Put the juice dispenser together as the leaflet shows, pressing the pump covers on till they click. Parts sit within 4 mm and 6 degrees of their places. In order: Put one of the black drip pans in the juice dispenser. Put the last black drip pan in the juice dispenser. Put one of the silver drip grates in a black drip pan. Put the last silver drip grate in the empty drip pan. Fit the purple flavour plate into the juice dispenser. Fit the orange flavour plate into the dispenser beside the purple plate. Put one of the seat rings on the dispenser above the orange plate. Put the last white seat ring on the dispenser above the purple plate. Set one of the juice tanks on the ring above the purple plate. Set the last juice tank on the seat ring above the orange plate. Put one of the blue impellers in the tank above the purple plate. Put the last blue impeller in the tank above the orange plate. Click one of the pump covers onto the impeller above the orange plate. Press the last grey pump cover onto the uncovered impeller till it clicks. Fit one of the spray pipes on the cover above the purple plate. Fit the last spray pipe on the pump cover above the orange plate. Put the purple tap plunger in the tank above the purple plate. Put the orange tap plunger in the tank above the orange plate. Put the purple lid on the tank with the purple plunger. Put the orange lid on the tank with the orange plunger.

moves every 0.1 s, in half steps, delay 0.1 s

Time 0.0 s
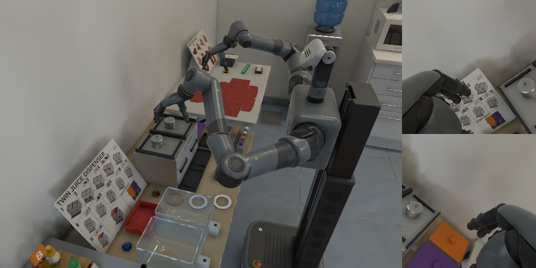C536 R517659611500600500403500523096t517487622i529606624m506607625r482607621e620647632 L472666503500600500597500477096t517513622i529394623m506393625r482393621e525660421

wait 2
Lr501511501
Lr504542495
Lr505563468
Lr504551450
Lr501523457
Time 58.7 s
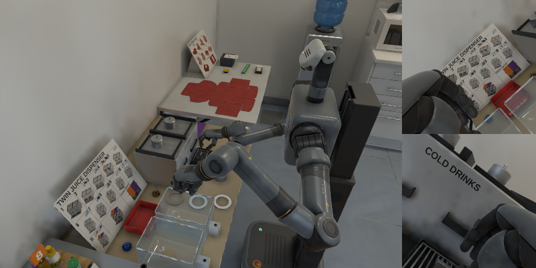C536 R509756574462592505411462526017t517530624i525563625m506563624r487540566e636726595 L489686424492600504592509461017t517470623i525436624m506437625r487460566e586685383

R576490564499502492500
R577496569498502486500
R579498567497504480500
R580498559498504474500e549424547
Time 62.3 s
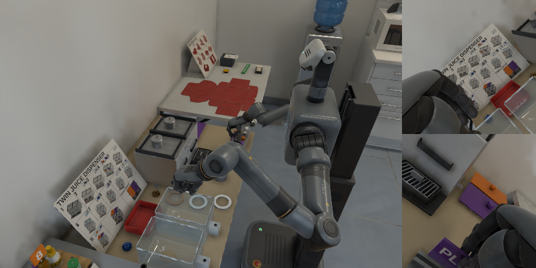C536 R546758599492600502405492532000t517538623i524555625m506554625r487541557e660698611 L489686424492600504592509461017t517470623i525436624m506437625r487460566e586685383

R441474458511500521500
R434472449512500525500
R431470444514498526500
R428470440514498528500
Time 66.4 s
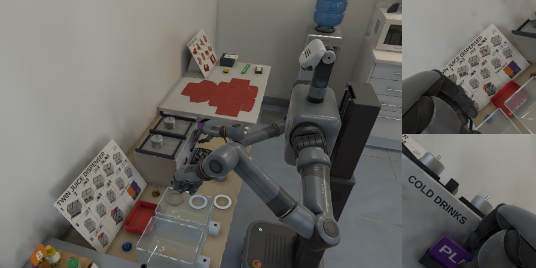C536 R497746572440578517425437519012t517533624i525561625m506561625r487541560e627729593 L489686424492600504592509461017t517470623i525436624m506437625r487460566e586685383

Rr500500505
hold
Rr500500502
hold
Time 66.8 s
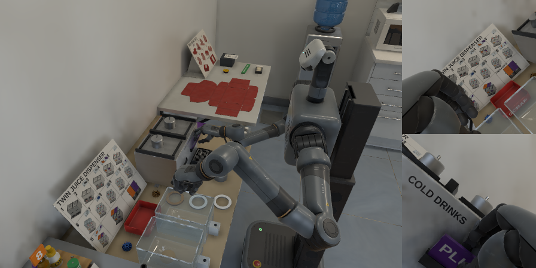C536 R497746572440578517425437519012t517533624i525561625m506561625r487540566e627729593 L489686424492600504592509461017t517470623i525436624m506437625r487460566e586685383

R500498500500500502500
R500494500501500508500
R502490500504500514500
R500490500507500521500
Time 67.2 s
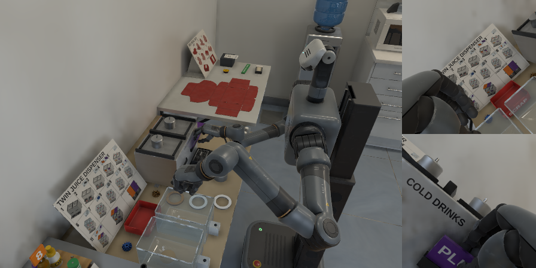C536 R496745572436575518427434519012t517533624i525561625m506561625r487540566e627729593 L489686424492600504592509461017t517470623i525436624m506437625r487460566e586685383

R498492500508500527500
R496496501509500531500
R496500501509500535500
R496502501509500535500
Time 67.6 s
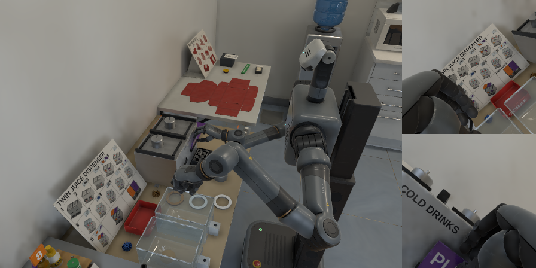C536 R495743572422559523443419515012t517533624i525561625m506561625r487540566e629729591 L489686424492600504592509461017t517470623i525436624m506437625r487460566e586685383

R500502500509498531500
R508502497505498519500
R519502493501500508500
R527504490500500498500
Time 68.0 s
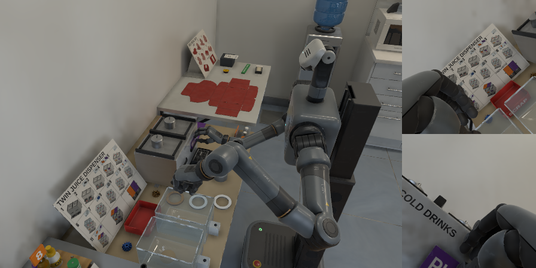C536 R496743572413542525459409510012t517533624i525561625m506561625r487540566e626727596 L489686424492600504592509461017t517470623i525436624m506437625r487460566e586685383

R527508490496500488500
R514516496495500481500
R500522500494500477500
R492522503493500479500
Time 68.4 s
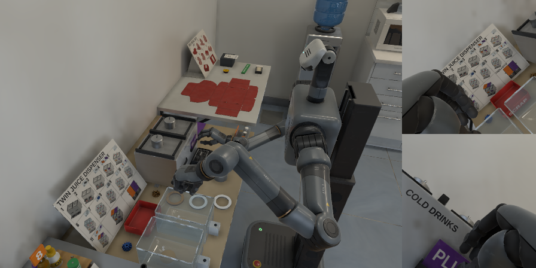C536 R500747570419554523448416513012t517533624i525561625m506561625r487540566e631728593 L489686424492600504592509461017t517470623i525436624m506437625r487460566e586685383

R490518503496500484500
R488510504499500490500
R484504504
R484500504
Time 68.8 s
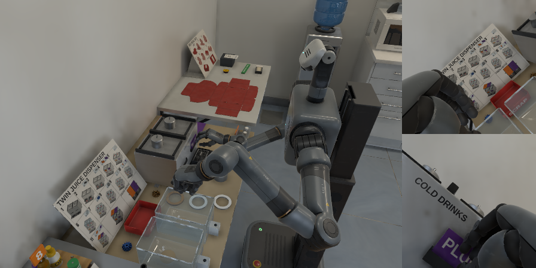C536 R498750571423560522441420514012t517533624i525561625m506561625r487540566e630729591 L489686424492600504592509461017t517470623i525436624m506437625r487460566e586685383

R490498501
R506496497
R519494495
R518496495
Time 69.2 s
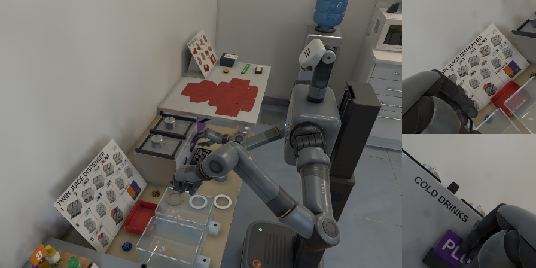C536 R498749571423560522441420515012t517533624i525561625m506561625r487540566e630729590 L489686424492600504592509461017t517470623i525436624m506437625r487460566e586685383

R506498499
hold
hold
hold
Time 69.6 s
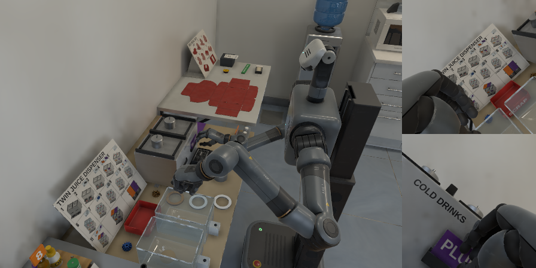C536 R499749571423560522441420514012t517533624i525561625m506561625r487540566e632729591 L489686424492600504592509461017t517470623i525436624m506437625r487460566e586685383

R516484496
R529464492t500498500i500502500m500502500
R531444493497500496500
R528432500497500490500e534498485
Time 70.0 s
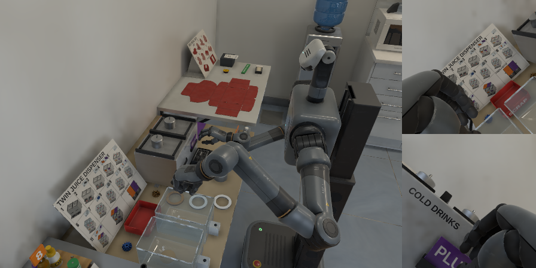C536 R504741569424561522440421515015t517531624i525563625m506562625r487540566e637728589 L489686424492600504592509461017t517470623i525436624m506437625r487460566e586685383

R531440516493502479500e527496494
R533462533491504469500e520486515
R540490555491502465500e521470543
R545512572488502463500e527456561
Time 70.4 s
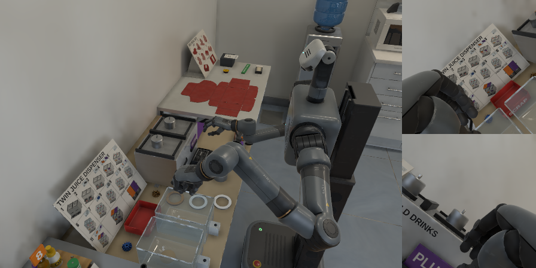C536 R512733576439577518426436520016t517531624i525563625m506563625r487540566e643725593 L489686424492600504592509461017t517470623i525436624m506437625r487460566e586685383

R545530582489502467500e531448562
R543540587492504471500e535442558
R545544586492504471500
R549544584492502471500
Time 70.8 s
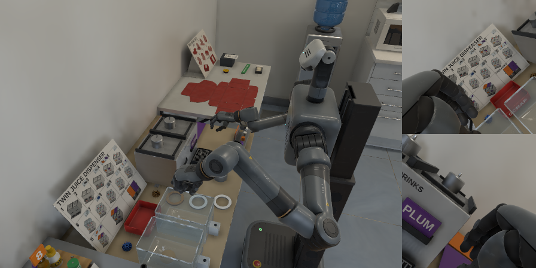C536 R521740593456589513415454525016t517531624i525563625m506563625r487540566e649715603 L489686424492600504592509461017t517470623i525436624m506437625r487460566e586685383

R555540583490502471500
R562536580490504471500e529412548
R571530572492504471500
R579526567492502473500
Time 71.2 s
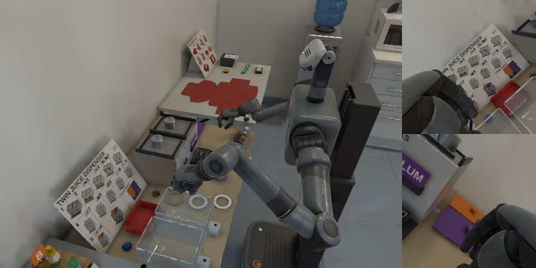C536 R535750611477597507407476530016t517531624i525563625m506563625r487540566e656698614 L489686424492600504592509461017t517470623i525436624m506437625r487460566e586685383

R577522555493502481500
R572522548496502484500
R556518538496502488500
R538512527
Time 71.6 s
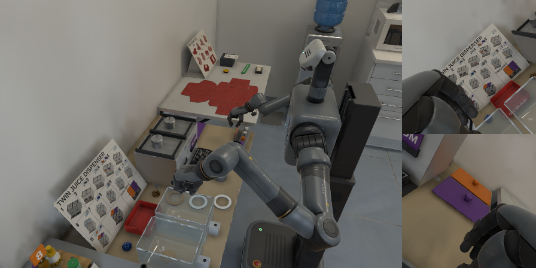C536 R553755623492600501405492532016t517531624i525563625m506563625r487540566e665678617 L489686424492600504592509461017t517470623i525436624m506437625r487460566e586685383

R518506513499500496500
hold
R500500500
hold
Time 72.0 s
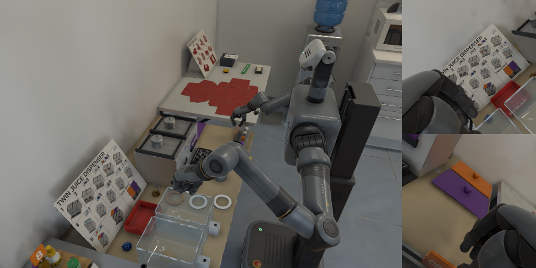C536 R556756625494600501405494532016t517531624i525563625m506563625r487540566e665676617 L489686424492600504592509461017t517470623i525436624m506437625r487460566e586685383

R500502500
R500514500
R502526500
R502532500
R500534500t500504500i500496500m500496500
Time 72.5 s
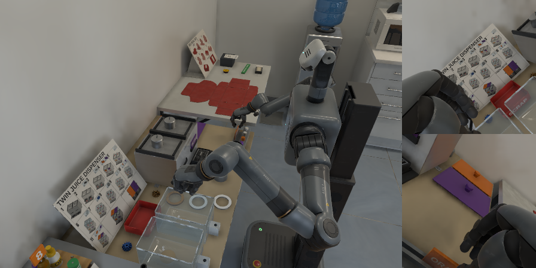C536 R556759625494600501405494532016t517531624i525563625m506563625r487540566e665679616 L489686424492600504592509461017t517470623i525436624m506437625r487460566e586685383

R500532500t500506500i499494500m500494500
R500526500t500506500i499493500m500494500
R500512500t500505500i499493500m500494500
Rt500505500i499493500m500494500
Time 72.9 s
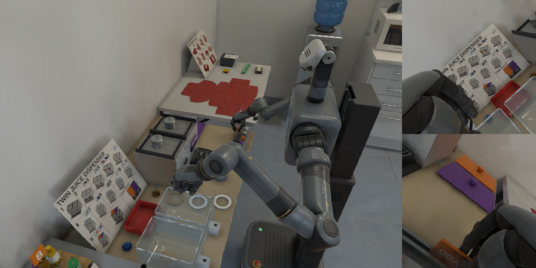C536 R556766625494600501405494531004t517536624i524557625m506557625r487540566e665684615 L489686424492600504592509461017t517470623i525436624m506437625r487460566e586685383

R500500500t500502499i500496499m500497499
Rt501506498i500496498m500498498
R500498500t501511496i500495497m500496497r500500497
R500484500t502516494i500496497m500496497
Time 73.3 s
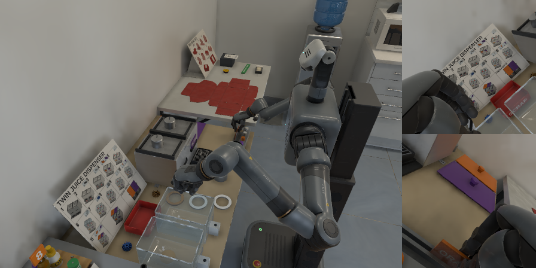C536 R556766625494600501405494532001t516536624i524552625m506554624r487540566e665684615 L489686424492600504592509461017t517470623i525436624m506437625r487460566e586685383

R500470500m500496498r500500497e503474508
R502466500502500500500t502514495i500494496r500500497e501470508
R500470500t502512496r500500497e503474506
R500482500i499492497r500500497e501484504
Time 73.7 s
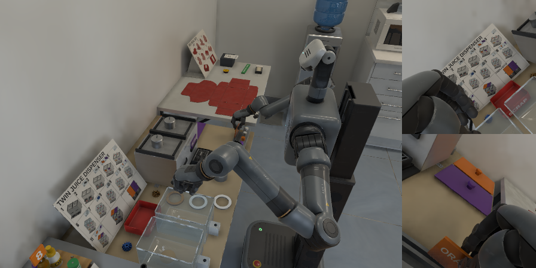C536 R556760625494600502405493532000t517539623i524555625m506555624r487540562e665679616 L489686424492600504592509461017t517470623i525436624m506437625r487460566e586684383

hold
Rr500501497
hold
R498498498
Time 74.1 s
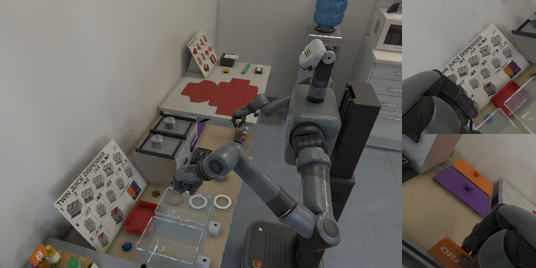C536 R556758625494600502405493532000t517539623i524555625m506555624r487540559e665678616 L489686424492600504592509461017t517470623i525436624m506437625r487460566e586685383

R486490490501500506500r500501499
R473482480502498514500
R456480464505496518500
R442480448505496519500
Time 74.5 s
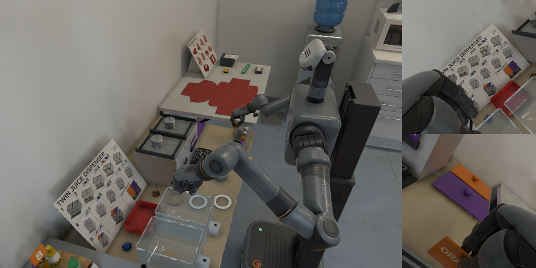C536 R551756622487599503406487531000t517539623i524555625m506555624r487542557e665685614 L489686424492600504592509461017t517470623i525436624m506437625r487460566e586685383

R432482439505498519500
R429488432505498519500
R431490427505496518500
R434492425504496516500
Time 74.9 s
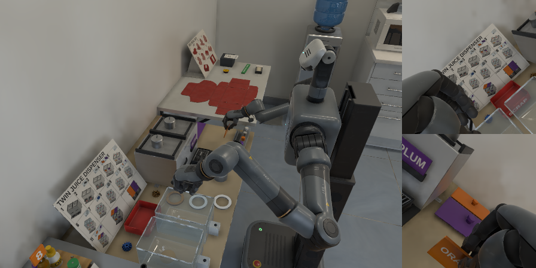C536 R536752608473596507408472528000t517539623i524555625m506555624r487542557e659704608 L489686424492600504592509461017t517470623i525436624m506437625r487460566e586685383

R440490420502498516500e455570466
R445488415502498516500
R449486415502496516500
R453484412502496516500
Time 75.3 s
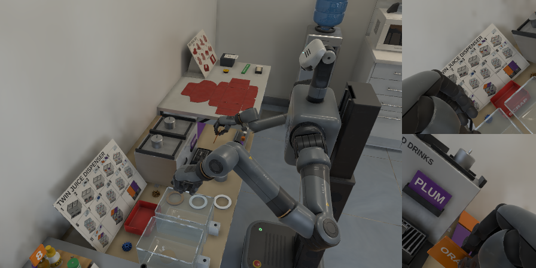C536 R524750592463593509411462525000t517539623i524555625m506555624r487542557e651715602 L489686424492600503592509461017t517470623i525436624m506437625r487460566e586685383

R456484409502496514500
R460484409502498514500e456544450
R460482407502498514500e454538450
R462482409502498512500e452532450
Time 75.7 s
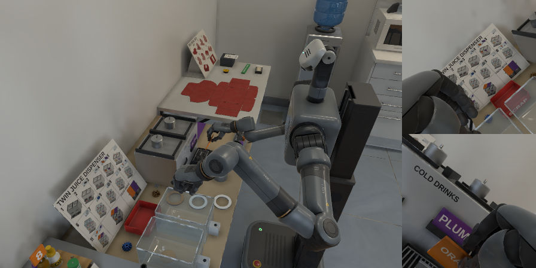C536 R512746569452587510416451522000t517539623i524555625m506555624r487542557e638729587 L489686424492600504592509461017t517470623i525436624m506437625r487460566e586685383

R460482409501496510500
R458484411501496510500
R455484412501498510500
R453486412501498510500
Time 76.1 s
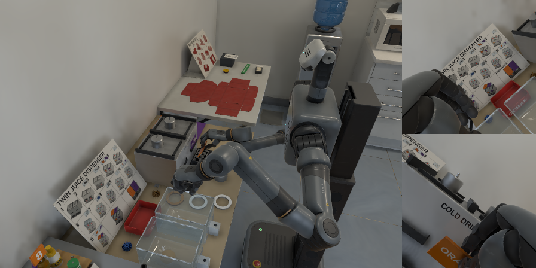C536 R504742552445583510419445520000t517539623i524555625m506555624r487542557e630733579 L489686424492600504592509461017t517470623i525436624m506437625r487460566e586685383

R450490422502498512500e435508469
R450496437502498512500e427500501
R457500456501498508500e432494518
R466502475499498506500e447492522
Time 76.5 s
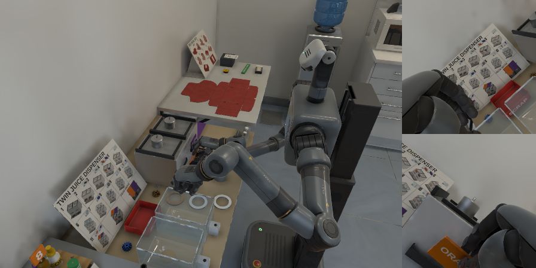C536 R493740534439578512424438518000t517539623i524555625m506555624r487542557e615736572 L489686424492600504592509461017t517470623i525436624m506437625r487460566e586685383

R482500490499498504500e472494514
hold
hold
hold
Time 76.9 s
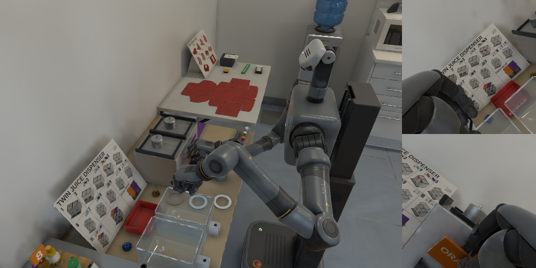C536 R488740531436576511426435517000t517539623i524555625m506555624r487542557e608734575 L489686424492600504592509461017t517470623i525436624m506437625r487460566e586685383

hold
hold
hold
R500500502
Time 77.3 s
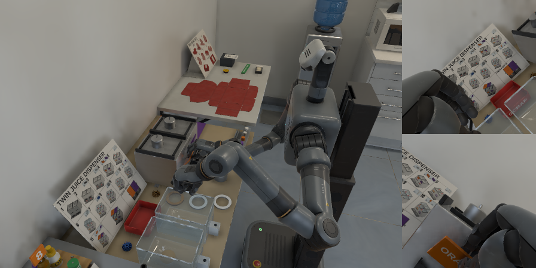C536 R488740531436576511426435517000t517539623i524555625m506555624r487542557e608734575 L489686424492600504592509461017t517470623i525436624m506437625r487460566e586685383

hold
hold
hold
R492508501499502496500
R484514502499502494500
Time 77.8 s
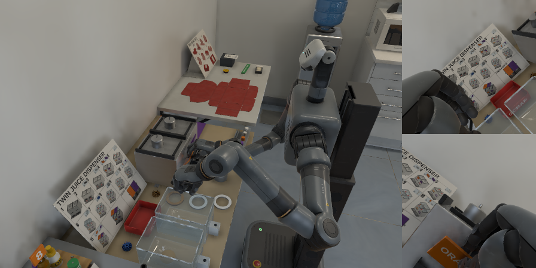C536 R488740531437577511425436517000t517539623i524555625m506555624r487542557e608734574 L489686424492600504592509461017t517470623i525436624m506437625r487460566e586685383

R486514502
R492514501500500498500
R499510504
R501506508
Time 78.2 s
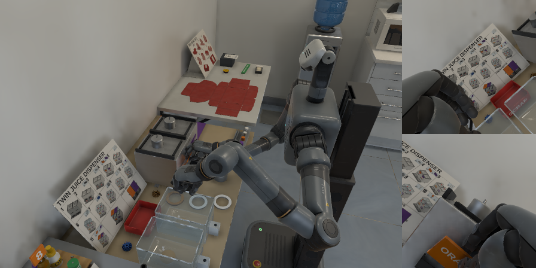C536 R485744532439578511424438518000t517539623i524555625m506555624r487542557e606734574 L489686424492600504592509461017t517470623i525436624m506437625r487460566e586685383

R501504506502502500500
R498504500506504497500
R495508495510506497500t501511496i499491496r500501499e481498493
R495508491512508496500e473496496
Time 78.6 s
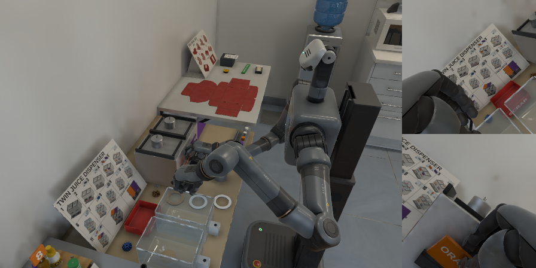C536 R485745532440579514423438518000t517539623i524555625m506555624r487542557e605734573 L489686424492600504592509461017t517470623i525436624m506437625r487460566e586685383

R495508493510508497500e473494498
R497506494508506499500e480494499
R499504496
hold
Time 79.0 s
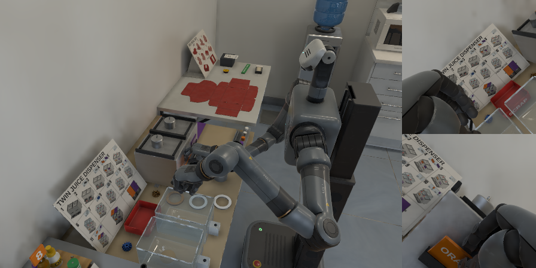C536 R485746531442578523424438518000t517539623i524555624m506554624r486543556e600733573 L489686424492600504592509461017t517470623i525436624m506437625r487460566e586685383

hold
hold
Rt501509498i499493498m500497499
Rt500503499i500498499m500499499e493498507
R498500500t500499500i500501500m500501500
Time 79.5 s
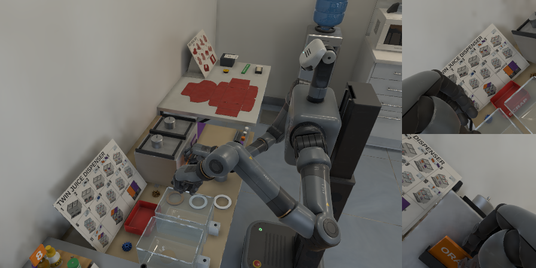C536 R485746531442578523424438518000t516538623i524555625m506555624r486543556e600733573 L489686424492600504592509461017t517470623i525436624m506437625r487460566e586685383

Rt500499500i500501500m500501500e493498509
Rt500498500i500502500m500502500
Rt500498500i500502500m500502500
R500500500t500497500i500503500m500503500
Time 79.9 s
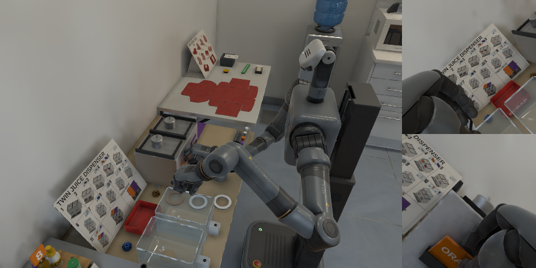C536 R485746531442578523423438518005t516536623i524558625m506557624r486543556e599733574 L489686424492600504592509461017t517470623i525436624m506437625r487460566e586685383

Ri500503500m500503500r500499502
Rt500499500
hold
hold
